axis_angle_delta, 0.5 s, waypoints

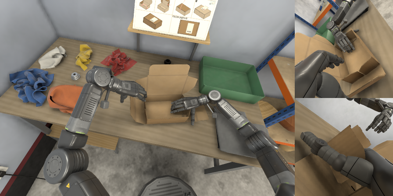R 575 -88 -9, 17 51 -85, -19 86 48, 46, tips 118 39 55, 22 106 124, 2 94 126, -13 87 121, -29 103 103. L 576 193 165, 13 -11 -98, 7 99 -11, 96, tips 15 9 124, 21 -103 125, 4 -105 126, -13 -105 122, -28 -104 102. Base. Camera 211 214 734, 54 -14 -83, -16 -99 6

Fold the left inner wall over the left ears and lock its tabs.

right position: -0.3 0.0 -1.3; rotation: 0.37 0.93 0.04 1.5; gripper: 4.7; thumb: 0.0 0.0 0.0; index: 0.1 0.1 -0.1; middle: 0.4 0.1 -0.1; ring: 0.0 0.0 0.0; little: 0.1 0.1 0.0
left position: 0.4 4.7 -0.4; rotation: -0.69 0.72 -0.08 6.3; gripper: 6.4; thumb: 0.0 -1.7 0.1; index: 0.0 1.7 0.0; middle: 0.0 1.9 0.0; ring: 0.0 1.9 0.0; little: 0.1 1.7 0.7
base: 0.0 0.0 0.0
